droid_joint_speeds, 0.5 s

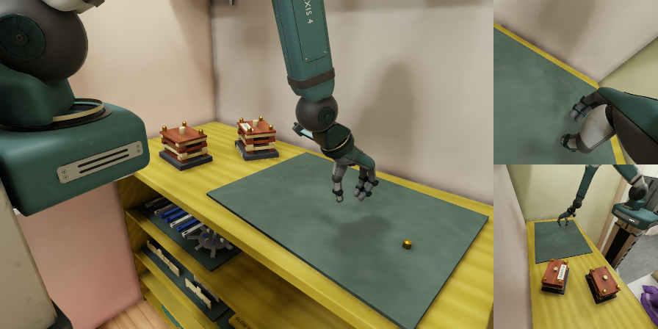R joints 37 48 116 -21 0, 489 -304 79, 0 0 -100, 80 -61 0, 34, tips 15 22 124, 24 71 126, 7 71 125. Torso joints 756. Base. Camera -106 -461 424, 72 55 -42, 60 -80 -1

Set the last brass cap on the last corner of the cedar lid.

[0.30, 0.24, -0.47, 0.23, 0.00, 0.65, 0.000, 0.000, 0.000, 0.000, 0.000, 0.000, 0.000, 0.000, 0.000, 0.000, 0.000, 0.000, 0.000]
